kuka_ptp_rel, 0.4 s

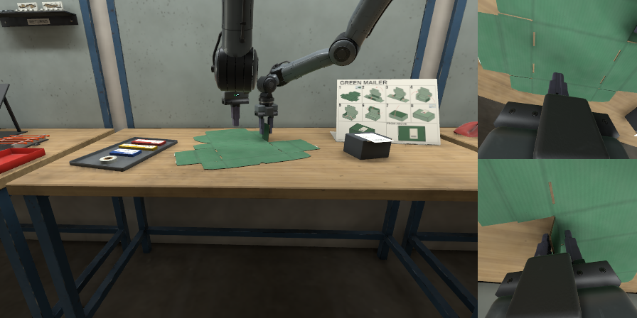R joints 32 7 -39 53 -61 -62 -81, 486 -93 47, 0 0 -100, 15 99 0, 30. L joints 0 3 -29 98 22 -97 -3, 396 102 124, 0 0 -100, -16 -99 0, 0. Torso joints 667. Base. Camera -485 511 323, 85 -40 -34, -44 -90 -2

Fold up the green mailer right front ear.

R: PTP_REL {A1 -0.73, A2 -1.09, A3 7.45, A4 6.30, A5 -14.22, A6 -7.17, A7 10.13}
L: PTP_REL {A1 0.01, A2 -0.30, A3 0.23, A4 -0.78, A5 -0.10, A6 0.68, A7 -0.17}
